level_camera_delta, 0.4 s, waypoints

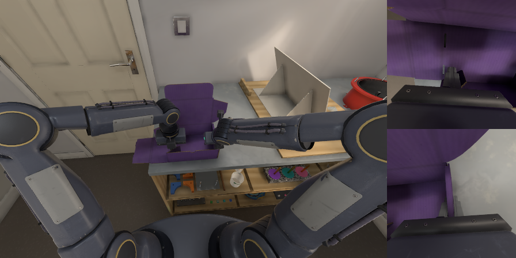R 95 537 409, -4 87 50, 100 0 8, 9. L -87 532 354, 0 100 0, 100 0 9, 0. Base. Head -4 48. Camera 560, 0 74 67, 100 0 0

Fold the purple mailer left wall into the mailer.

R501504502504502500498 L459486504499500499501 B500500500
